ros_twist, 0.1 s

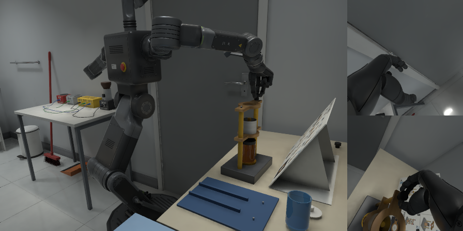R 199 -590 307, -1 0 -100, 100 9 -1, 20, tips 14 29 124, 24 64 125, 6 64 125, -10 40 63, -21 39 56. L 322 426 345, 0 0 -100, -100 -10 0, 70, tips 15 -4 124, 24 -89 126, 6 -90 126, -10 -40 66, -22 -39 59. Base. Camera -683 -1126 503, 61 75 -27, 76 -64 -5

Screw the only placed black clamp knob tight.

right_twist: {linear: {x: 0.009, y: 0.000, z: 0.001}, angular: {x: -0.04, y: 0.01, z: -1.28}}
right_gripper: {position: 0.005}
right_thumb: {thumb_x: 0.000, thumb_y: 0.000, thumb_z: 0.000}
right_index: {index_x: 0.000, index_y: 0.000, index_z: 0.000}
right_middle: {middle_x: 0.000, middle_y: 0.000, middle_z: 0.000}
right_ring: {ring_x: 0.000, ring_y: 0.000, ring_z: 0.000}
right_little: {little_x: -0.006, little_y: -0.010, little_z: -0.005}
left_twist: {linear: {x: 0.003, y: 0.004, z: -0.002}, angular: {x: 0.00, y: 0.00, z: 0.00}}
left_gripper: {position: 0.071}
left_thumb: {thumb_x: 0.000, thumb_y: 0.000, thumb_z: 0.000}
left_index: {index_x: 0.000, index_y: 0.000, index_z: 0.000}
left_middle: {middle_x: 0.000, middle_y: 0.000, middle_z: 0.000}
left_ring: {ring_x: 0.000, ring_y: 0.000, ring_z: 0.000}
left_little: {little_x: 0.000, little_y: 0.000, little_z: 0.000}
cmd_vel: {linear: {x: 0.000, y: 0.000}, angular: {z: 0.00}}
